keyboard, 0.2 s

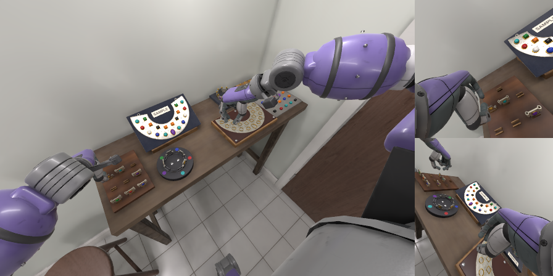R 80 381 380, 0 100 0, -86 0 51, 15, tips 15 32 125, 24 62 126, 6 62 125, -10 40 66. L -323 453 221, -4 100 6, 66 7 -75, 4, tips 17 -33 106, 18 -61 108, 7 -43 74, -10 -40 66. Base. Head -34 52. Camera 507, 0 79 62, 100 0 0

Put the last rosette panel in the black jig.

L> a2 f6 s1 q1
